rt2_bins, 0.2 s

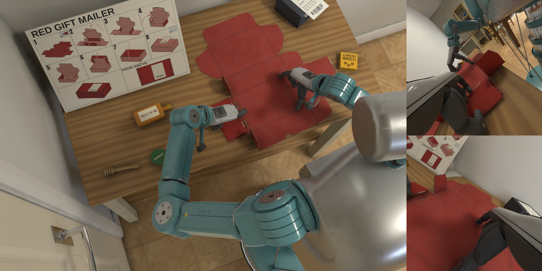R 421 -61 792, 0 25 -97, 100 1 0, 73, tips 17 -13 123, 16 106 123, 6 44 75. L 410 161 785, 1 -18 -98, 0 98 -18, 29, tips 16 -20 105, 15 -84 110, 6 -44 73. Base. Camera 41 438 2139, 26 -13 -96, -42 -91 1

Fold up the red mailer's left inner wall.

0 128 128 128 128 128 128 102 127 128 128 127 127 128 128 128 128 128 127 133 142 129 129 195 128 128 128 129 127 128 128 128 128 128 128 128
